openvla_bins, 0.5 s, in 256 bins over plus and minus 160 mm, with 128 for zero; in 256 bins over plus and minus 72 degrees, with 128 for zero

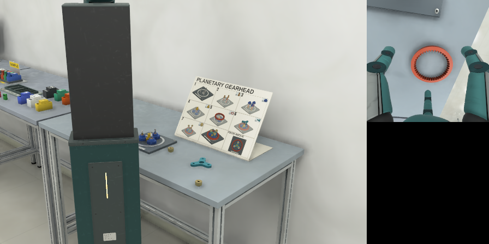R -350 -1 1966, 0 94 34, -91 15 -40, 148, tips 0 -84 153, 73 42 153, -72 42 153. Base. Camera 745, 1 -94 -34

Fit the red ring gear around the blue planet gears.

112 143 141 128 124 126 255 128 128 128 128 128 128 128 128 128 128 128 128
